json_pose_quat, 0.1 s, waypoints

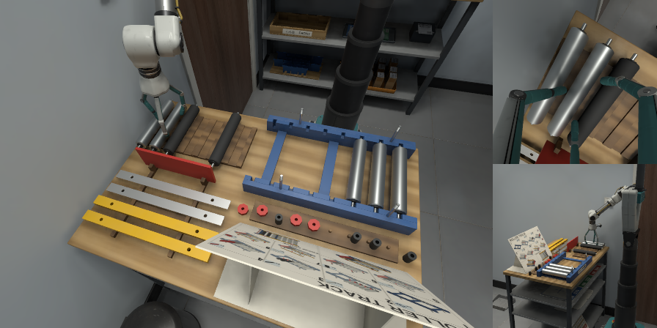R 489 -591 50, 0 -12 -99, 1 99 -12, 83, tips 0 -24 199, 52 30 199, -52 30 199. Base. Camera 983 -86 683, -52 -24 -82, -32 95 -7
{"arm": {"position": [0.489, -0.591, 0.050], "rotation": [0.002, -0.003, -0.998, 0.060], "gripper": 0.083, "thumb": [0.000, -0.024, 0.199], "index": [0.052, 0.030, 0.199], "middle": [-0.052, 0.030, 0.199]}, "base": [0.000, 0.000, 0.000]}

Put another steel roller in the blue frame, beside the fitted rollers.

{"arm": {"position": [0.490, -0.593, 0.030], "rotation": [-0.001, 0.000, -0.998, 0.058]}}
